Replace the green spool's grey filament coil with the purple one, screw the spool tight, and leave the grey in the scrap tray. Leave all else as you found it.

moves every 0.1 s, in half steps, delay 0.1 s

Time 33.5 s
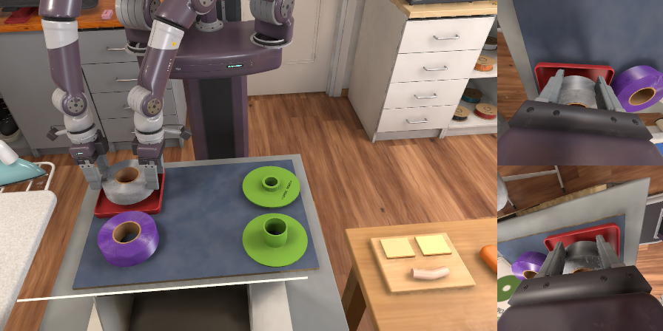C542 R400674427507599487500513599059e404553461 L436674426494599489500489401059e470565468

R513520504 L487516499
R513516504 L489514500
R511508505 L487504502
hold
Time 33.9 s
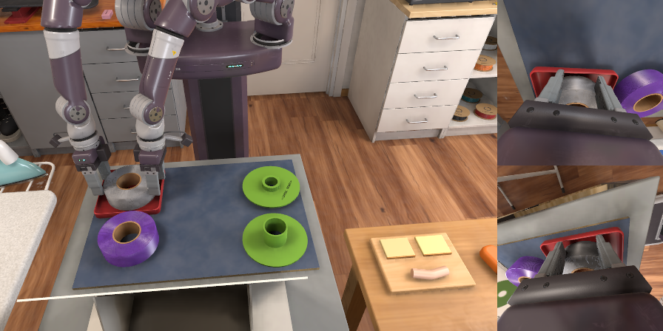C542 R400679426507599488500513599059e404558460 L436679426494599489500489401060e469569467

hold
R504502504 L494498500
R496500504 L503496500
R492498503 L508494500
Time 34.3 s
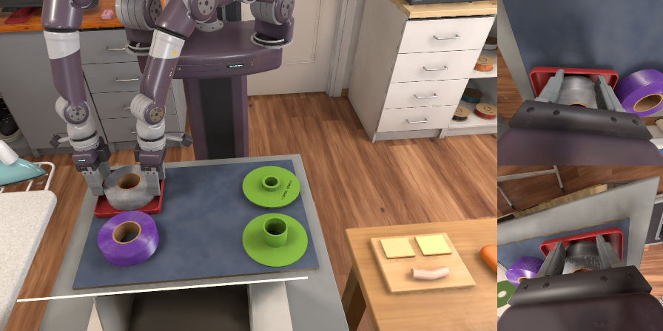C542 R399680427508599488500512599058e403558460 L436679426493599488500488401059e470568467

R490492502499500499536 L513490501500500503536
R494474503 L509476503
R500454500 L503458500499498501500
R507442484499496499500 L504448487497496500500
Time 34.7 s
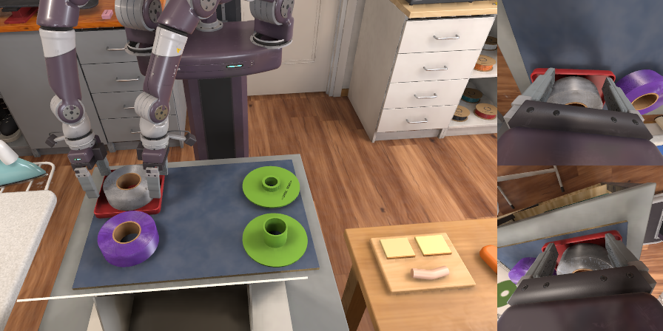C542 R398677427509599488500512599094e402556461 L438676426491599488500488401094e471566467

R513440466497490497500 L506448467496492502500
R519460439496490499500 L508462447496490502500
R526484417496490499500 L512478432496492502500
R528496409496490496500 L513488422496492502500
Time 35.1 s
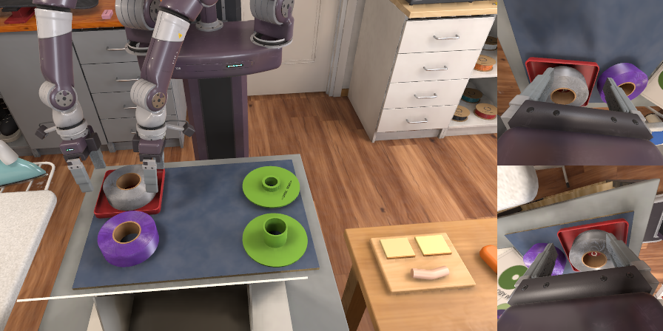C542 R400666416511598486494515599094e406551459 L439666417491598484506485401094e475562465

R526498409496492496500 L512496420493490502500
R524498413494492497500 L512498426493492502500
R526498420494492497500 L511498433494494500500
R522498433494492497500 L510500443496494502500
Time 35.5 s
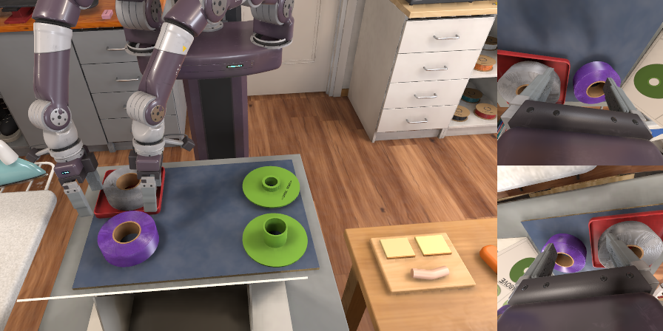C542 R406666396514598484488517598094e408559450 L441665399491598481512482402094e477571458

R518498443494494497500 L509500453496494502500
R513498457496496499500 L509498464496496502500
R510498471 L506498476496498502500
R507498484497498500500 L502498486497498500500
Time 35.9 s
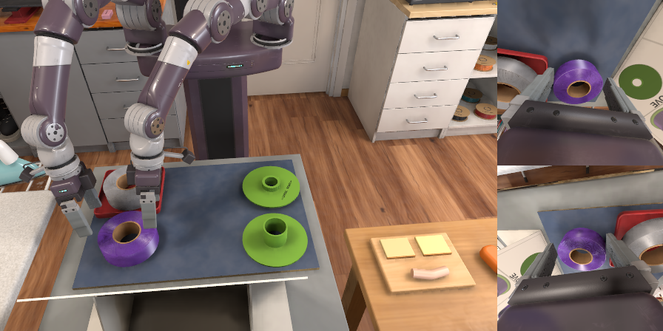C542 R409666385516597483484519597094e409564447 L442666390491597479515481403094e478577455

R504498493 L503498494
hold
hold
hold
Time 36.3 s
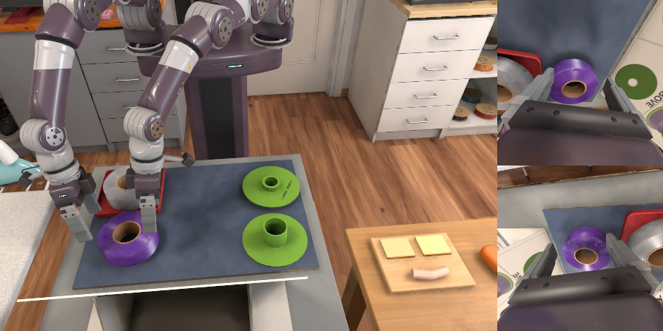C542 R409667382516597482483520596094e410566446 L442666388491597478516479403094e478579455

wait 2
R504498501 L504498504
R506498503
hold
L503498503
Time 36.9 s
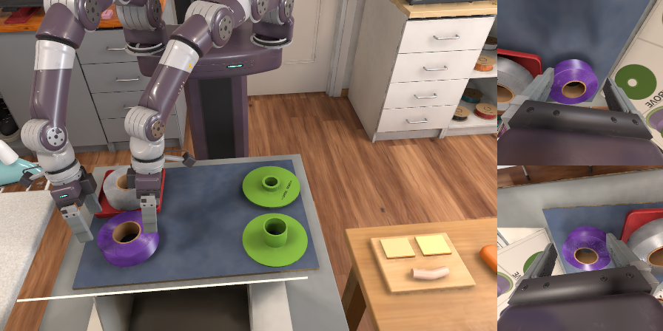C542 R410667382516597482483520596094e410566446 L443666388491597478516479404094e479579455

hold
R499500501499500499464 L503502503500500500464
R493516499 L511516502
R489534498 L521532501
R490544496 L521546501
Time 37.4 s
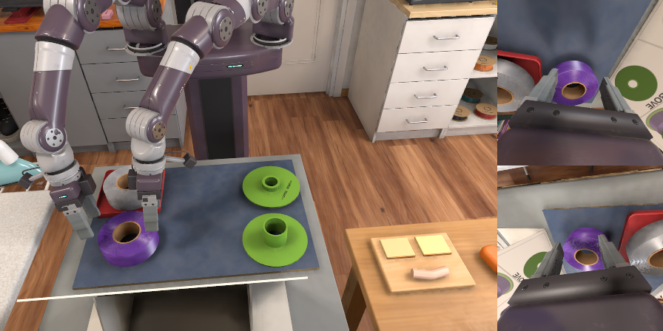C542 R409668382516597482483521596058e409567445 L444667388491597478516479403064e479580454

R491548497 L517550502
R496546502 L510548504
R500540503 L503542503
R507524504 L496526502
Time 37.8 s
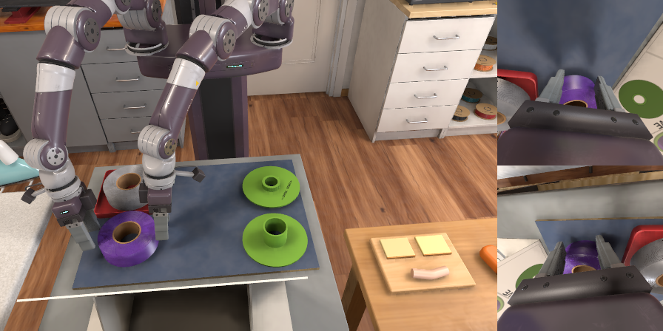C542 R407679381517597482483521596058e407576443 L447678387491597478516480403058e480587453

R516508504 L489508500
R517500505 L486500500
R514496505 L489498500
hold
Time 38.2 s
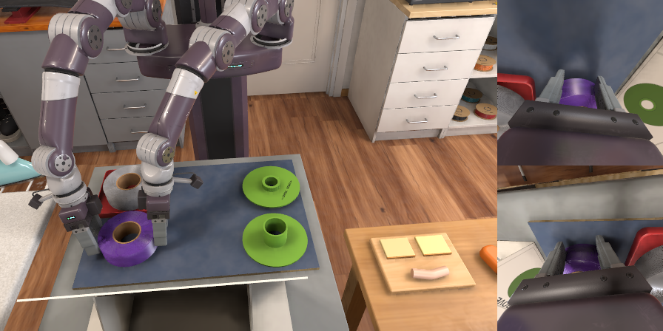C542 R409683381516597481484521596058e409578443 L445682387492597478517480404058e479593453

R513498504
R513500504501498499500
hold
R513496504 L490494502
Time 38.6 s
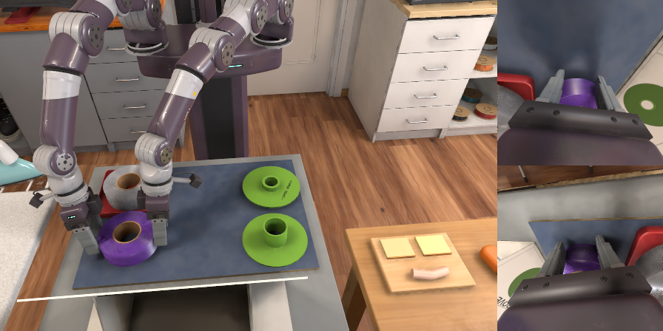C542 R409683381515597481484521596058e409579442 L445682387493597478517480404058e479593453

R513480504 L490478502
R511460505 L490458502
R511440505 L489436500
R511432505 L490426502
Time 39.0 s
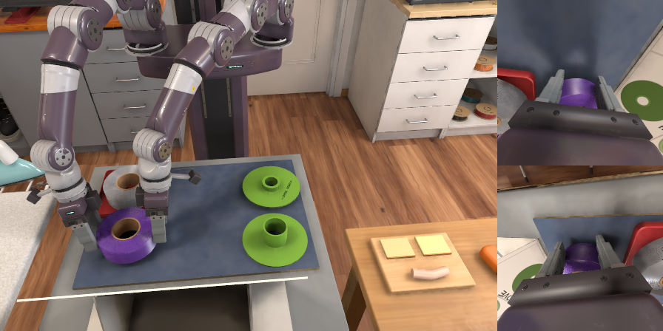C542 R409675381515597481483521596058e409572444 L445676387493597478517480404059e479587454

R511440505 L490430502
R511454505 L489446500
R511474502 L490466499
R511490505
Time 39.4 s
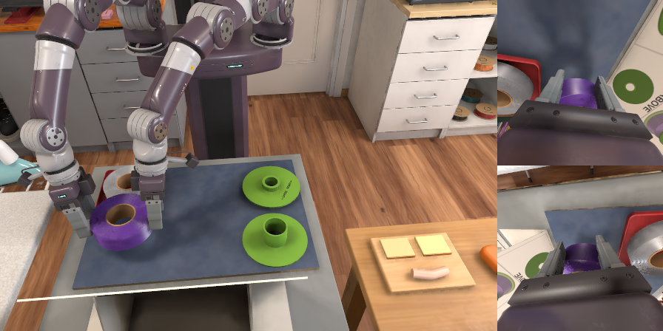C542 R409666382515597481484521596058e410566446 L445666387493597478517480404059e479579454

hold
L489490500
R514496505 L492490500
R527496506 L504490501
R544496506500500497500 L521488501497504506500
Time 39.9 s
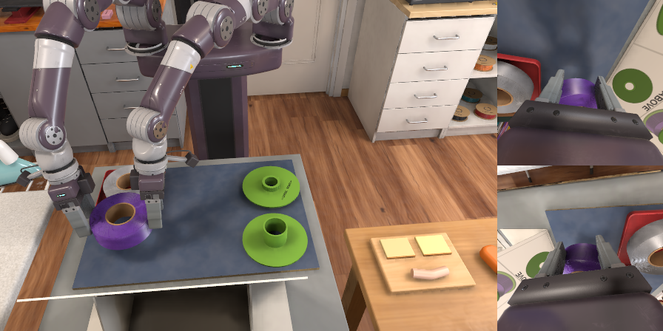C542 R409666382515597481484521596058e411565446 L446666387494597479517480403059e480578454

R564496508501502496500e531488491 L544488500497506506500e513488498
R584494510501502496500 L561488500
R598494510500504497500 L576488501499506504500
R608492511500504497500 L585488500499508504500
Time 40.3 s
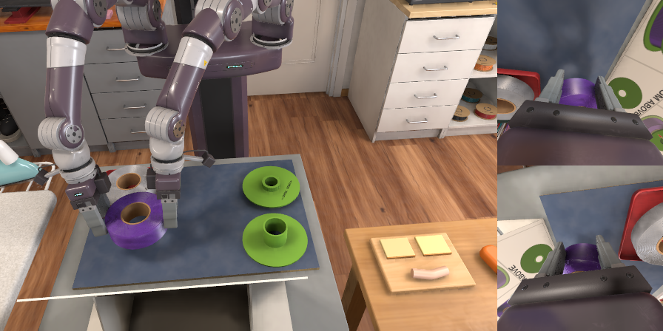C542 R420666382514597481486521597059e416562445 L456665387493597478515480403059e486574454

R611492511501504496500 L589488502499508504500
R611494511501504496500 L588488500497506503500
R611492511500504497500 L588490500497506503500
R611492511500504497500 L588490500499506504500
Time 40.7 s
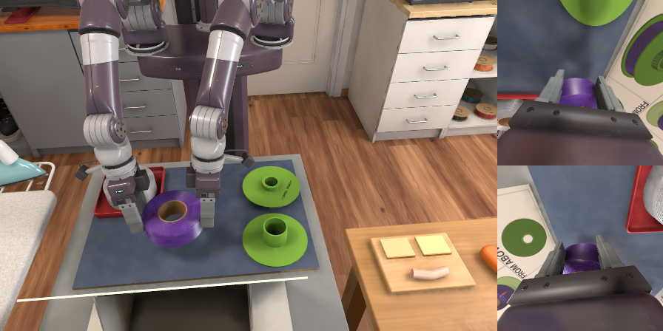C542 R441665384513597481490521597059e428561446 L478664387492597479510480403059e498567453

R612492509500504494500 L589488502499506504500
R612492509500504494500 L589490502499506504500
R612492509500504497500 L588490500500506503500
R611490508500504497500 L588490500500506503500
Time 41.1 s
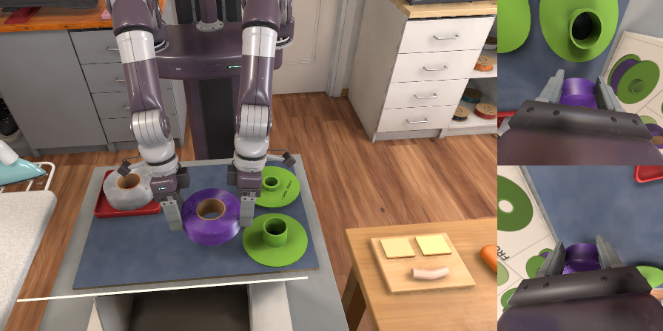C542 R463665385512597480494520598059e441561447 L499664387490597479506479402059e510563453

R611492508498504496500 L586490502499506504500
R609492510 L585492503499506504500
R601492510498502496500 L577494503500506503500
R587494507498502496500 L561494502
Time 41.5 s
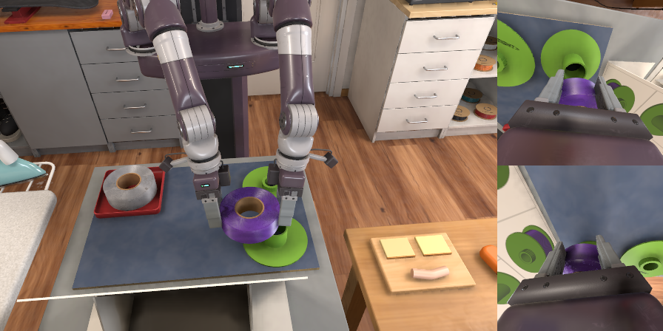C542 R487664387511597480499520598059e456567449 L524663386489597479501479402059e525564453

R564504505 L540504502500502503500
R541512503497500494500 L517514502
R523510502 L499512501499502504500
R514502502 L490504502
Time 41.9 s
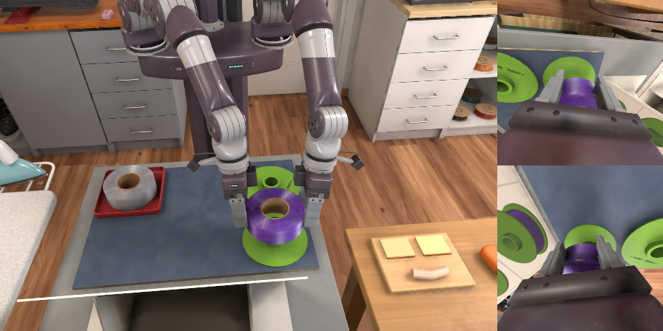C542 R497667387510597480501520598059e461572449 L533665386489597479499479402059e530567452

hold
hold
hold
R511500500 L487502502
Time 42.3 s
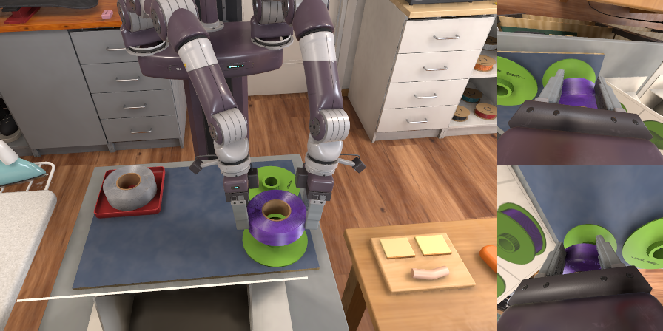C542 R497667387511597480501520598059e461572449 L534666386489597479499479402059e530567452

R510506501 L487508502
R510510501 L486512503
R510510501 L486512503
R510510501 L486512503
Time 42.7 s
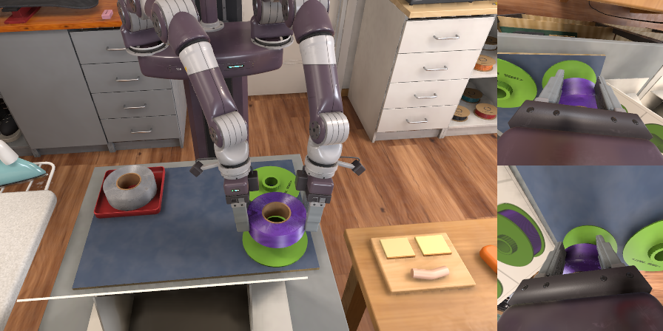C542 R497670387511597480501520598059e461575449 L534669386489597479499479402059e530569452

R510508501 L486510503
R510502501 L487504502
R510496501498498496500 L487498502
hold
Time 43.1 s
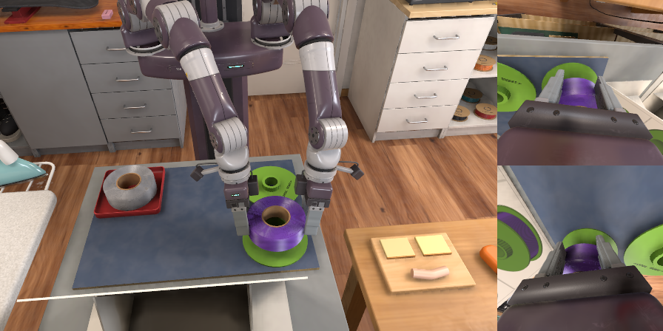C542 R497673387511597480501520598059e461576449 L534672386489597479499479402059e530571451

hold
R510506501 L487508502
R511520500 L487522502
R511526500 L487530502
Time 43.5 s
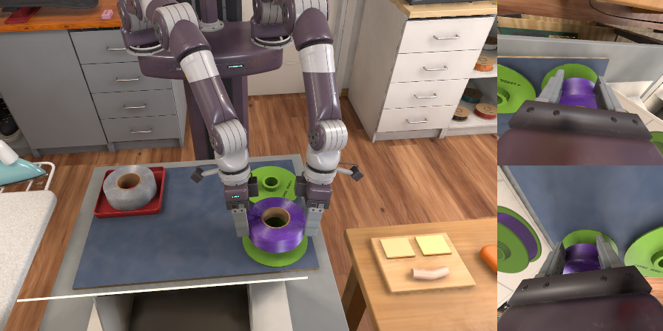C542 R497676387511597480501520598059e461579448 L534675386489597479500479402059e531573450

R510526501 L487528502
R510522501 L486524503
R510514501 L486516503
R510504501 L487506502
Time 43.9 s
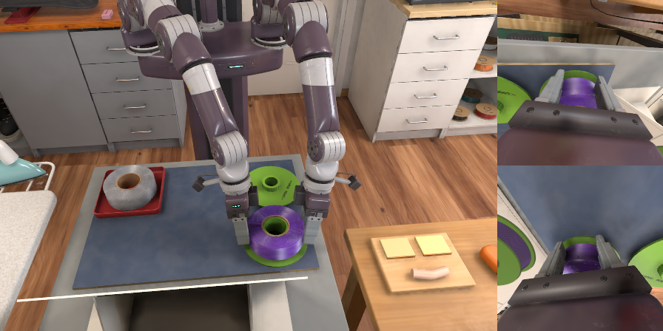C542 R497682387511597480501520598059e462584447 L534680386489597479500479402059e531578449

hold
L486502503
hold
hold
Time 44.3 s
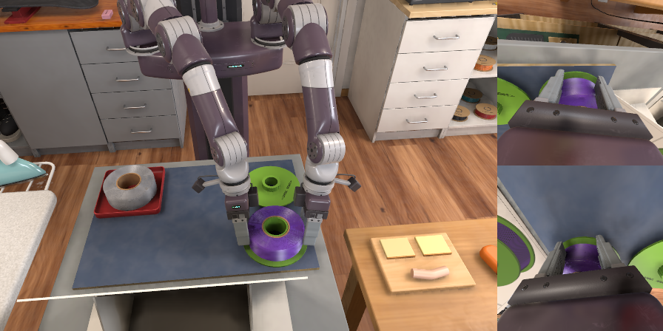C542 R497682387511597480500520598059e462584447 L534681386489597480500479402059e531579449

R504498501 L492498503
R496498502 L500498503
R492496500 L506494503
R487492502499500499536 L510490501
R489476503 L507476501
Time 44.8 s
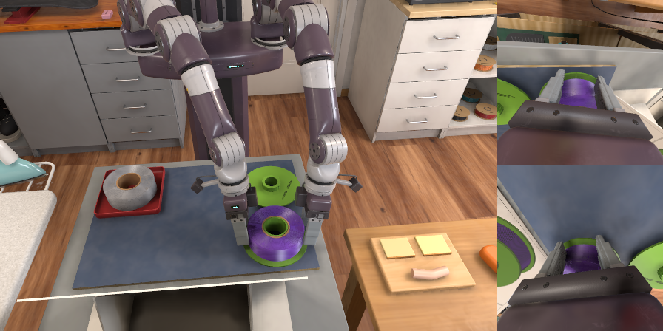C542 R496682387512597479500521598058e461583447 L534681386487597479500479402058e532579449

R493454502501500499500 L501458501500500500510
R492432500504500496500 L496440510504478498500
R483420503510498493500 L492430520508448497500
R456426506512498490500 L479444546511432497500
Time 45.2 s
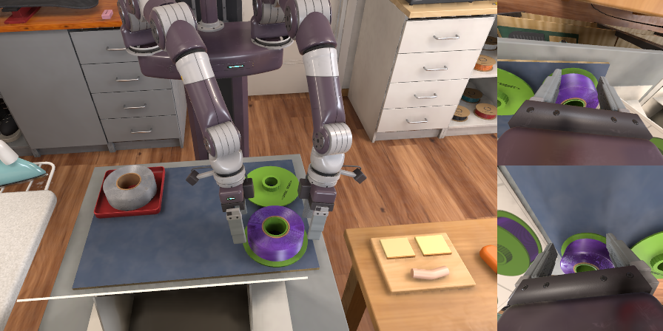C542 R495673387514597480501520598094e459575448 L535673387489597480506480402068e531572451

R422444504514498488500 L463472575513426498500
R404458503515498487500 L453490591514426500500
R400464502514498488500 L450498593514428500500
R407470503512498490500 L452502595514428502500
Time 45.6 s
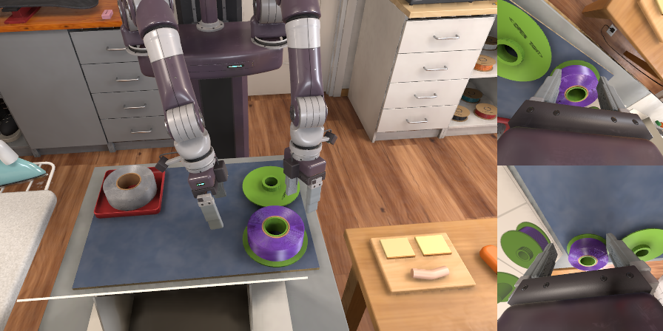C542 R477659388524597491501509600094e443561446 L528665404501599486562488422068e522555458

R419476501511500491500 L452502595511430505500
R436480500510500493500 L455504589511436505500
R453484503507500496500 L460504578510442507500
R470490502504500498500 L471508557509452508500
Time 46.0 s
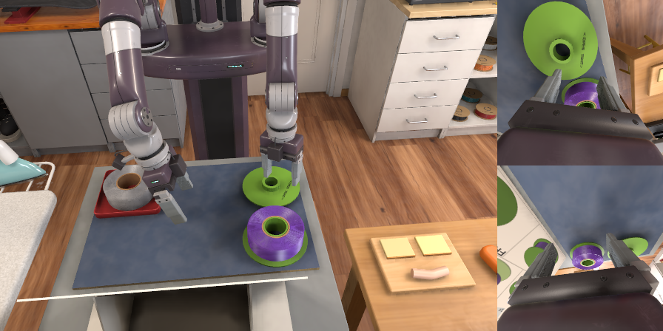C542 R461654388530595498501501600094e433559445 L518666423503600495592495462068e516549464

R484494502 L481514537507460507500
L489514520504472504500
R499498501500500500500 L496508507501486501500
L499502504501496501500
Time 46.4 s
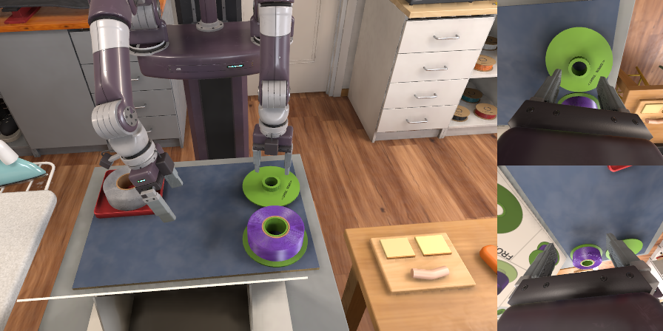C542 R458653388531595500501500600094e432559445 L514668430500600499599499488068e515550464

hold
hold
hold
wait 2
L497500500
